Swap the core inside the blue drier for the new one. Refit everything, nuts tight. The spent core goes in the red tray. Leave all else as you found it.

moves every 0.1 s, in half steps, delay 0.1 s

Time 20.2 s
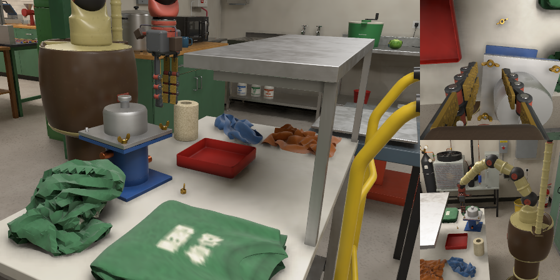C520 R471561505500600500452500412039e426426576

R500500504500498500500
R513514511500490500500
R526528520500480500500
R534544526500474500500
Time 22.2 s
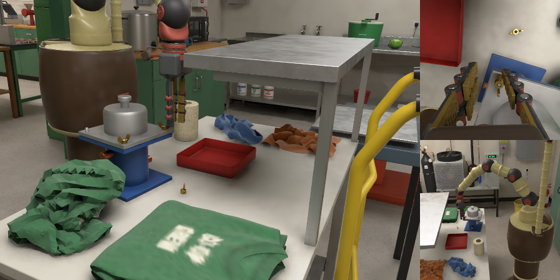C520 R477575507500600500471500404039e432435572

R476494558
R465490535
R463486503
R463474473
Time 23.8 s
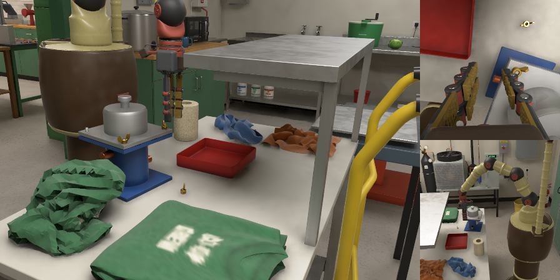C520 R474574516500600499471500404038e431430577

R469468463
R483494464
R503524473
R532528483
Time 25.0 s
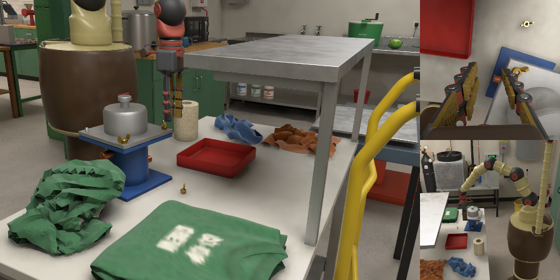C520 R474574516501600499471500404038e430430577

R468470461
R482494462
R498524473
R505526488
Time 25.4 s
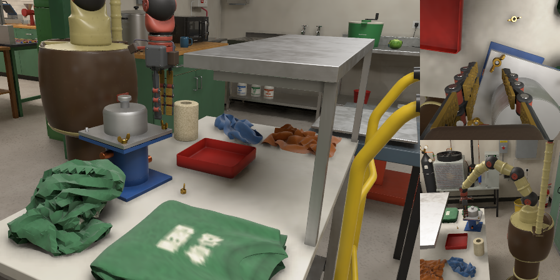C520 R469572508501600500471501404039e427429575

R503508498
hold
hold
hold
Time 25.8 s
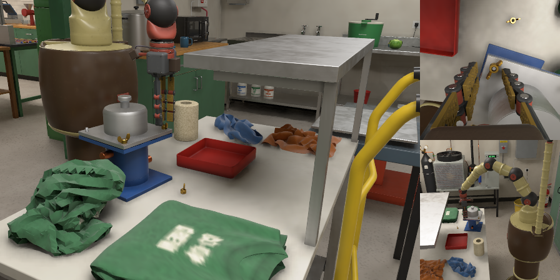C520 R469574507500600500471500404039e428433572

hold
R500498500
R500498500
hold
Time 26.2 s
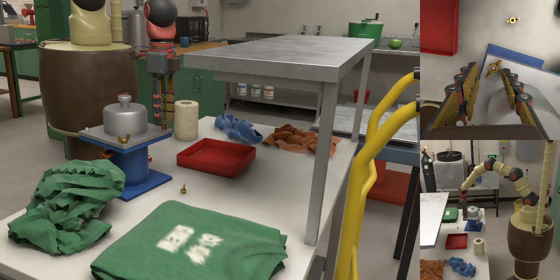C520 R469574507500600500471500404039e428433572

hold
hold
R528496500
R555496498
R554498512
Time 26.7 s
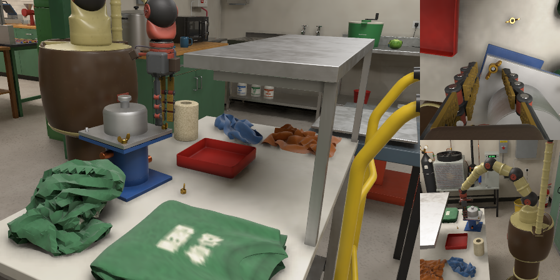C520 R471574507500600500471500404039e429433572

R532496530
R500496551
R477494560
R464490537
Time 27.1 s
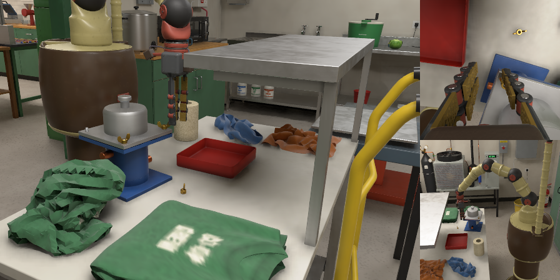C520 R478575511500600500471500404039e432433575

R462486502
R463474473
R468470461
R482494462
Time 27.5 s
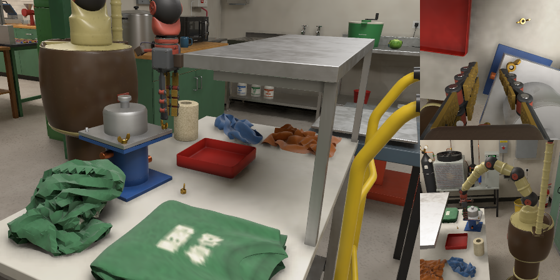C520 R472573514501600499471500404038e428429576

R503524473
R532526483
R555508491
R551496512
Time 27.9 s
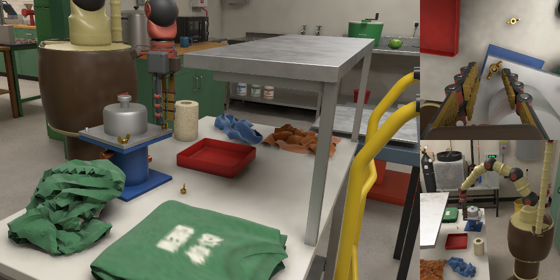C520 R471574507500600501471501404039e429434572

R529494534
R498494552
R476494558
R463492536
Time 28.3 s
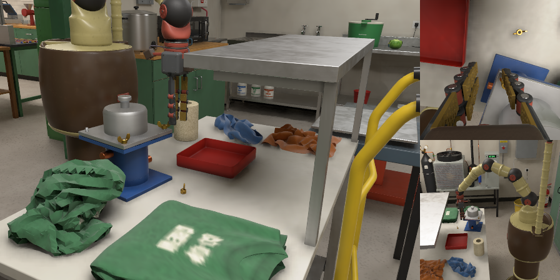C520 R478574511500600500471500404039e432433575

R462486502
R463474473
R469468463
R483494464
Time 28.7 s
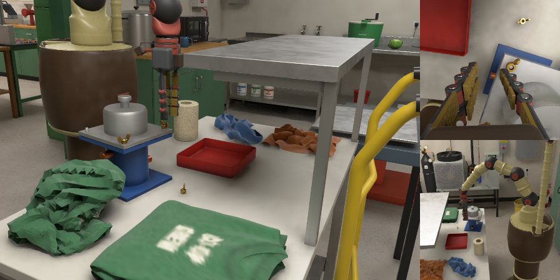C520 R471572513500600500471500404038e428429576

R501524474
R524528486
R543508493
R541496506
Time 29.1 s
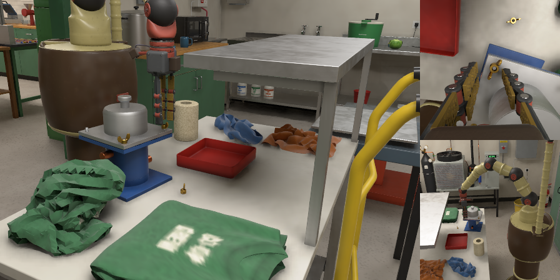C520 R471574507500600501471501404039e429433572

R524494514
R487494501
R460496484500500500487
R462506483
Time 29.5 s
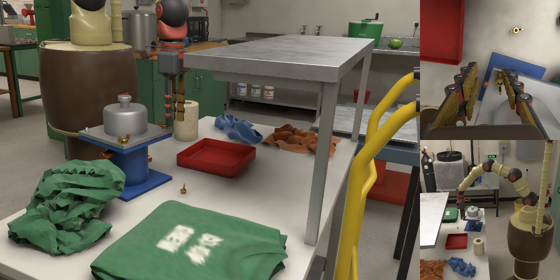C520 R476574507500600500471500404039e431434573

R484518493
R498514501
R502504503
hold
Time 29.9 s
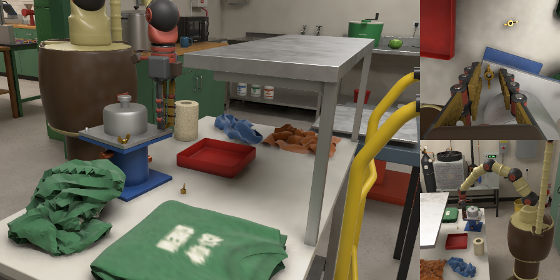C520 R471577505500600501471501404026e429436570

R498496504499500498474
hold
R498496504500500500500
hold
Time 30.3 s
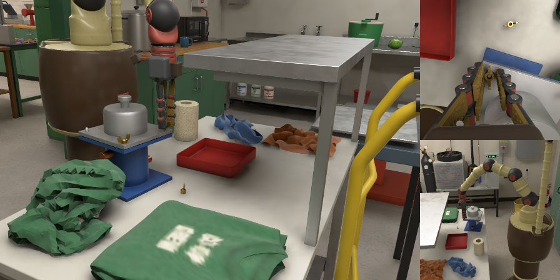C520 R471577505501600500471500404016e429436570

hold
R499496503
R499496503500492500500
R499496503500460500500
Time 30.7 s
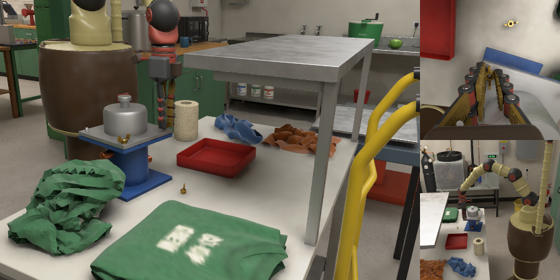C520 R471577505500600500471500404014e429436570

R499496503500424500500
R499496503500404500500
R500496504500400500500
R500496504500400500500
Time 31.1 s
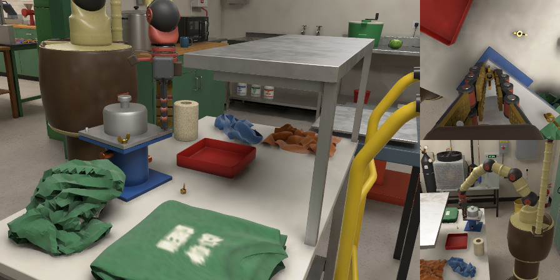C520 R471577505500600500507500400014e429436570

R499496503500400500500
R498496504500402500500
R498496504500402500500
R498496504500400500500
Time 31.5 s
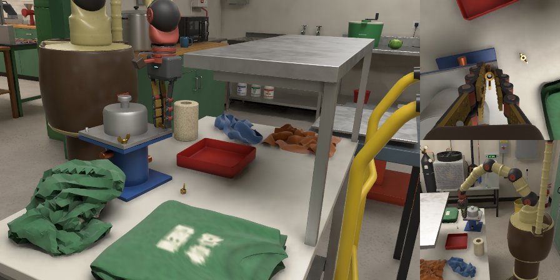C520 R471577505500600500577500436014e429436571

R498496504500400500500
R498496504500400500500
R498494504500408500500
R499490503500440500500
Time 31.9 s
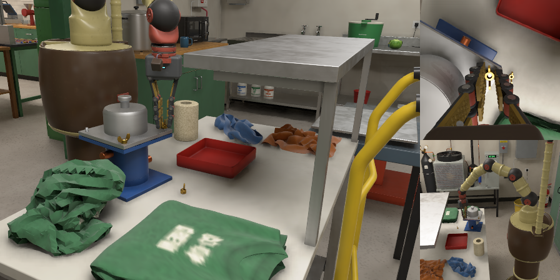C520 R471577505500600500600500502014e429436571

R499486503
hold
hold
R499496503
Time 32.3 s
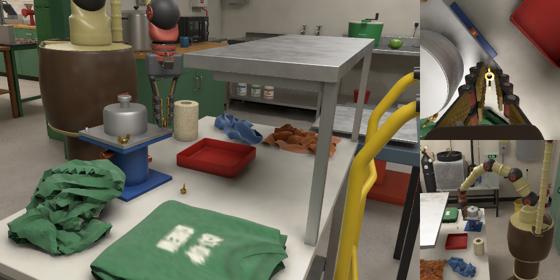C520 R471576505500600500596500529014e429435571

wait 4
R499494505
hold
hold
hold
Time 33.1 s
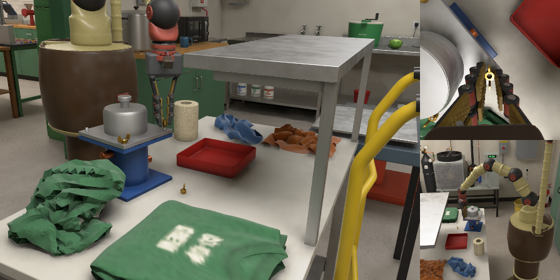C520 R471575505500600500596500528014e429434571

R512480505500516500500
R527466507500538500500
R554468512500568500500
R574488519500592500500
